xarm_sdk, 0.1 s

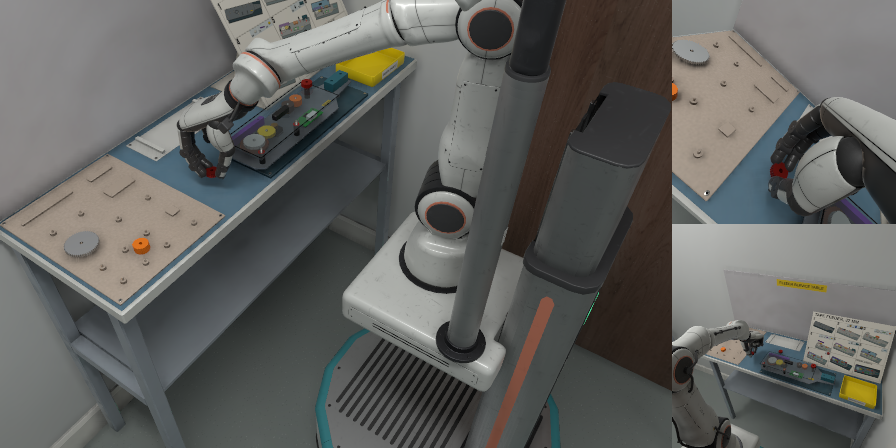R 540 136 52, 0 0 -100, 99 17 0, 15, tips 21 49 176, 34 85 177, 10 86 177, -14 61 80, -31 59 73. Base. Camera -232 810 872, 40 -59 -70, -83 -56 0
arm.set_servo_cartesian([539.8, 136.1, 52.1, -179.9, -0.1, 99.8])
arm.set_gripper_position(96)
arm.move_thumb(21.1, 48.8, 175.7)
arm.move_index(33.7, 85.0, 177.0)
arm.move_middle(9.6, 85.9, 177.1)
arm.move_ring(-14.0, 60.5, 79.6)
arm.move_little(-31.3, 59.2, 72.6)
base.move(0.0, 0.0, 0.0)

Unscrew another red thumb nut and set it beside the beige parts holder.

arm.set_servo_cartesian([539.5, 136.0, 29.5, -179.9, 0.1, 99.6])
arm.set_gripper_position(3)
arm.move_thumb(23.8, 74.9, 166.4)
arm.move_index(31.0, 72.2, 172.3)
arm.move_middle(8.8, 72.7, 171.1)
arm.move_ring(-14.1, 60.8, 79.2)
arm.move_little(-30.4, 59.2, 73.1)
base.move(-0.1, 0.0, 0.0)
